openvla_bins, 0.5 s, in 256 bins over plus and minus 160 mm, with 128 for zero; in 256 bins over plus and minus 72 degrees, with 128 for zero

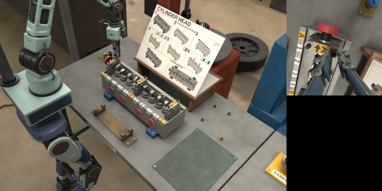R -137 -215 1492, 0 71 71, 26 -68 69, 14. Base. Camera 1120, 0 -70 -71

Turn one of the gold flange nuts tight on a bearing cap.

128 128 128 128 195 194 0 128 128 128
